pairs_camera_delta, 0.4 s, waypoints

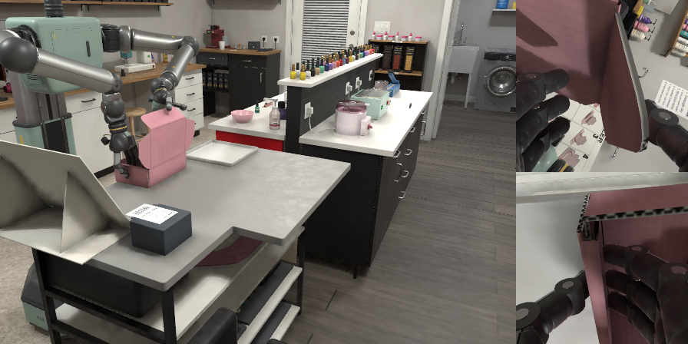R -452 2 1495, 14 95 29, 44 -32 84, 4, tips 0 -13 144, 23 8 146, 0 9 146, -23 9 146. L -327 -197 1520, 27 59 -76, 37 -79 -49, 54, tips 0 37 145, 23 -35 147, 0 -35 147, -23 -35 147. Base. Camera 588, 1 -93 -36

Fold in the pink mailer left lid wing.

R: position x=-1 y=+7 z=+2 rotation rx=+0.0 ry=-0.1 rz=+0.3 grip=-4 thumb thumb_x=+0 thumb_y=+21 thumb_z=-10 index index_x=+0 index_y=-11 index_z=-4 middle middle_x=+0 middle_y=-11 middle_z=-4 ring ring_x=+0 ring_y=-10 ring_z=-4 | L: position x=+1 y=-2 z=-1 rotation rx=+1.5 ry=-1.1 rz=+2.9 grip=+3 thumb thumb_x=+0 thumb_y=+1 thumb_z=+0 index index_x=+0 index_y=-1 index_z=+0 middle middle_x=+0 middle_y=-1 middle_z=+0 ring ring_x=+0 ring_y=-1 ring_z=+0 | base forward=+0 left=+0 turn_left=+0.0
